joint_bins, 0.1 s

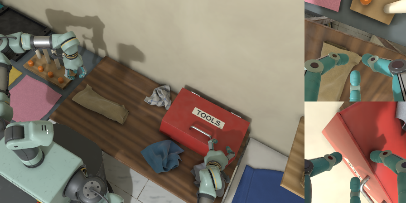R joints 92 99 -89 111 84 -43 -87, 493 -556 149, 84 -1 -54, -26 87 -42, 52, tips 0 -33 146, 31 18 148, -28 16 146. L joints 103 44 -92 103 -119 116 70, 488 225 115, 0 0 -100, 65 76 0, 26, tips 0 21 147, 18 -10 147, -19 -10 147. Torso joints 239. Base. Camera -85 -412 1232, 49 18 -85, 49 -87 10

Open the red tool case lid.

128 128 129 128 129 126 128 88 128 128 128 127 128 127 128 128 128 128 128 128 128 128 128 128 47 128 128 128 128 128 128 128 128 128 128 128 128 128
